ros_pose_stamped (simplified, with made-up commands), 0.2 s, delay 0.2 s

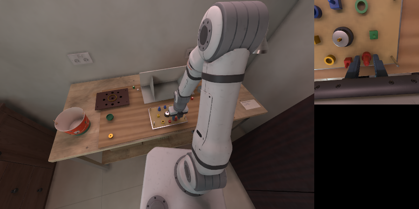R 384 61 868, 0 0 -100, 31 -95 0, 29. Base. Head 5 54. Camera -3 156 1543, 58 5 -81, 8 -100 0
pose: {position: {x: 0.3838, y: 0.0607, z: 0.8682}, orientation: {x: -0.988, y: -0.154, z: 0.000, w: 0.000}}
gripper: {position: 0.0290}
base: {forward: 0.0000, left: 0.0000, turn_left: 0.000}
head: {pan: 0.083, tilt: 0.943}

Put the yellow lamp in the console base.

pose: {position: {x: 0.3838, y: 0.0607, z: 0.8822}, orientation: {x: -0.988, y: -0.154, z: 0.000, w: 0.000}}
gripper: {position: 0.0295}
base: {forward: -0.0002, left: 0.0000, turn_left: 0.000}
head: {pan: 0.082, tilt: 0.943}
